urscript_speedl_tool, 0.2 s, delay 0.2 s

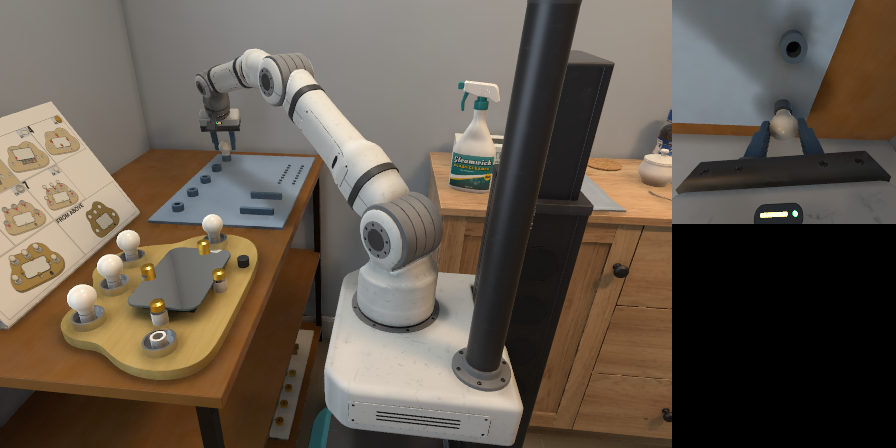R -340 424 1342, -4 91 41, -100 0 -9, 39. Base. Camera 1261, 0 46 89, 100 0 0

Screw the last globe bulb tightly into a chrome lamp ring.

speedl(in_tool([-0.050, 0.001, -0.109, 0.00, 0.00, 0.00]), a=5)
rq_move(190)
set_base([0.000, 0.000, 0.00])
